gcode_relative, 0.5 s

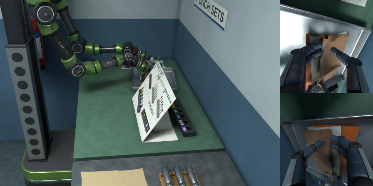R 687 -35 861, 43 -3 -90, -90 8 -43, 20, tips 0 -19 144, 12 18 146, -12 18 146. L 702 143 861, 43 0 -91, 91 0 43, 20, tips 0 19 144, 12 -18 146, -12 -18 146. Base. Camera 415 -1690 1798, 11 85 -52, 99 -10 4

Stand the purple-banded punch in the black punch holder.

T1 G91 G1 X-2.2 Y0.6 Z4.7 A0.0 B0.3 C0.0 S34.3
T2 G91 G1 X-1.5 Y0.4 Z4.6 A0.0 B0.3 C0.0 S34.2
